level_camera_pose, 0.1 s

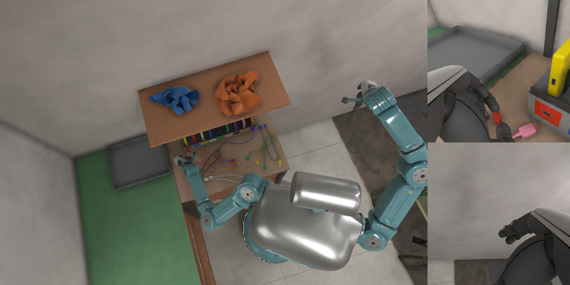R 458 999 502, 0 100 0, 39 0 92, 96, tips 15 -12 123, 21 106 124, 4 106 125. L -319 1598 473, 15 86 48, 98 -7 -19, 9, tips 18 -30 106, 18 -65 108, 6 -43 74. Base. Camera 1653, -9 94 33, 100 9 0
R614750375500600500539500592096t500500500i500500500m500500500 L420900368515586548598493481009t500500500i500500500m500500500 B500500500

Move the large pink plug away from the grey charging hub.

L420903370515586548598494481010t499501500
